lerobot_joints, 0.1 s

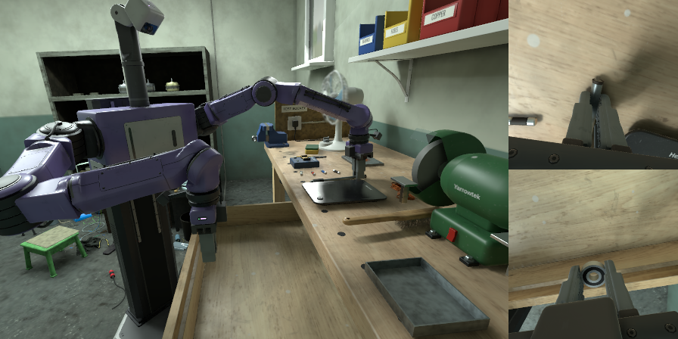R joints 75 36 106 97 -60 -121 56, 511 -125 150, 0 0 -100, 70 -71 0, 29. L joints 119 17 -20 50 31 -76 -133, 619 496 174, 4 5 -100, 81 -59 0, 11. Torso joints 680. Camera 933 -440 501, -63 72 -30, 76 65 -4
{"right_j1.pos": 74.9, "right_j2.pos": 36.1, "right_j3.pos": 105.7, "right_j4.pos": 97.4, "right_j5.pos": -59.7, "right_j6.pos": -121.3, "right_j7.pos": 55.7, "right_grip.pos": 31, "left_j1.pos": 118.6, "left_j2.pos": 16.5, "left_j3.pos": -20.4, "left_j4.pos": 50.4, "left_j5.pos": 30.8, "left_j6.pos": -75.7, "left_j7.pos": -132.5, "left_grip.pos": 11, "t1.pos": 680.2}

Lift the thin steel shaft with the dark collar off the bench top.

{"right_j1.pos": 74.9, "right_j2.pos": 36.2, "right_j3.pos": 105.7, "right_j4.pos": 97.4, "right_j5.pos": -59.6, "right_j6.pos": -121.3, "right_j7.pos": 55.7, "right_grip.pos": 0, "left_j1.pos": 119.2, "left_j2.pos": 16.5, "left_j3.pos": -20.4, "left_j4.pos": 50.3, "left_j5.pos": 30.8, "left_j6.pos": -76.5, "left_j7.pos": -132.2, "left_grip.pos": 0, "t1.pos": 680.3}
